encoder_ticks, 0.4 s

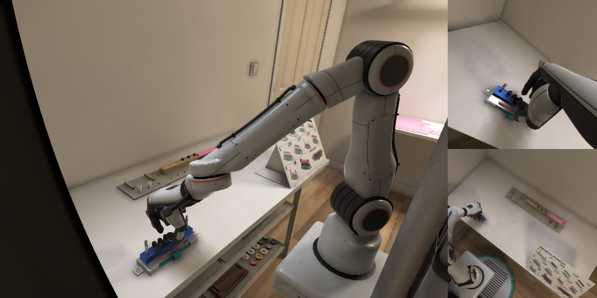R joints -50 5 127 -66 41 82, 460 329 862, 2 -1 -100, 100 0 2, 7, tips 24 46 155, 25 88 157, 9 62 103, -14 57 92, -30 54 83. Torso joints 423. Base. Camera -19 693 1406, 57 -71 -41, -76 -65 7
1481,2104,3488,1292,2512,2985,7,24,46,155,25,88,157,9,62,103,-14,57,92,-30,54,83,423,0,0,2048

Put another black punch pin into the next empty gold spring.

1482,2095,3485,1304,2520,2965,7,24,47,155,25,87,157,9,62,106,-14,58,93,-30,55,84,423,0,0,2048
